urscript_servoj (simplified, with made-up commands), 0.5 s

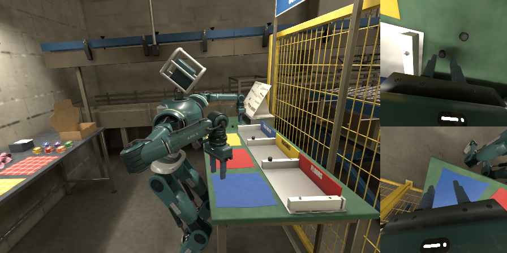R joints 93 91 -74 128 102 -105 -9, 299 -373 156, -1 0 -100, -75 66 1, 46. L joints 68 96 -73 79 93 -87 -1, 319 646 60, -1 0 -100, -28 96 1, 34. Torso joints 358. Base. Camera 419 -1027 559, -30 90 -30, 95 30 -7
right: servoj([1.6163, 1.5833, -1.2880, 2.2358, 1.7869, -1.8387, -0.1623])
right: rq_move(149)
left: servoj([1.1916, 1.6711, -1.2688, 1.3725, 1.6145, -1.5137, -0.0121])
left: rq_move(177)
set_torso([0.358])
set_base([0.000, 0.000, 0.0000])

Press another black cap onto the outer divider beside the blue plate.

left: servoj([1.1729, 1.6598, -1.2881, 1.3652, 1.6205, -1.4757, -0.0101])
set_base([0.000, 0.000, -0.0001])
